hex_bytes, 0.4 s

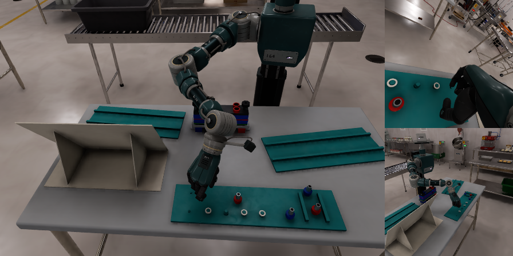R 20 683 477, 1 100 -1, -54 -1 -84, 16, tips 17 25 106, 17 69 108, 6 43 75, -10 40 66, -22 39 60. Base. Camera 751, -2 66 75, 100 4 0

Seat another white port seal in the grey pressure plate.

8C692A9288407E6953D63800800800800800800800800800800800800800800800800800800
